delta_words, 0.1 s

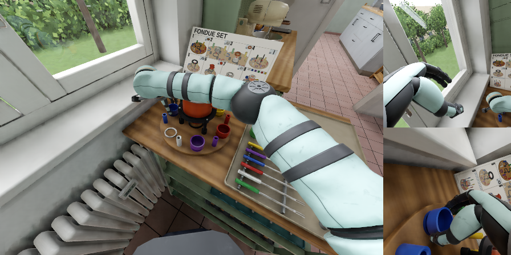R -75 376 433, 24 97 -4, 15 0 99, 48, tips 12 8 105, 18 69 106, 3 69 106. L -254 -62 171, 38 83 40, 42 23 -88, 45, tips 12 -10 104, 20 -67 105, 6 -68 105. Base. Head -6 36. Camera 424, 2 76 65, 100 -3 0

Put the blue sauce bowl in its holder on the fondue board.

R up 2 open 3t500498500i500502500m500503500 L right 0 tipaway 0 open 1t500500500i500500500
